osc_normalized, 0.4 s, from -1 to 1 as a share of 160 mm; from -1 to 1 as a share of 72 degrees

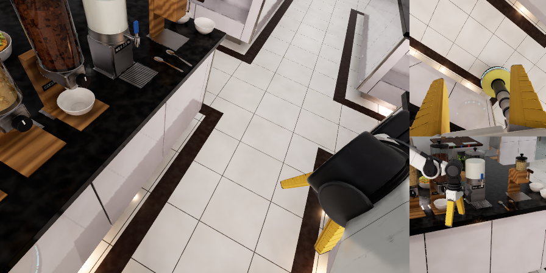R 588 174 1223, 0 0 -100, 0 -100 0, 111. Camera 260 107 1681, 32 53 -79, 93 -31 17

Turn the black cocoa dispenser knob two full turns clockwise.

[-0.024, 0.050, -0.006, 0.014, 0.006, 0.021, -0.28]
